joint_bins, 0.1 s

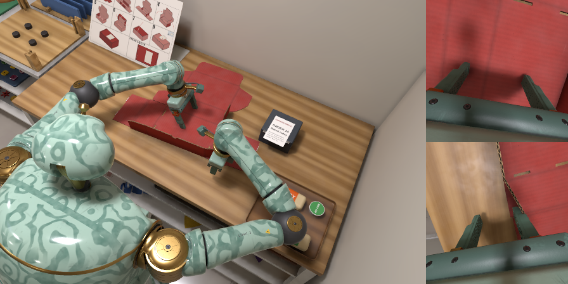R joints 103 53 -73 119 130 -114 10, 499 -197 869, 7 15 -99, 99 6 8, 56. L joints 104 11 -79 63 122 -99 -5, 650 1 837, 2 -31 -95, -100 -6 0, 95. Torso joints 148. Base. Camera -15 -395 1821, 51 22 -83, 46 -89 5

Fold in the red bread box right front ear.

129 122 127 124 127 128 130 186 128 128 128 128 128 128 128 223 128 128 128 128
